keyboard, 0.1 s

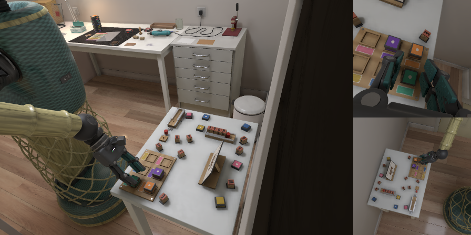R -209 601 434, 55 80 -24, -40 0 -92, 44. Base. Camera 1427, -6 64 77, 100 10 0

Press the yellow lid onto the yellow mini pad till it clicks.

> d13 r5 w13
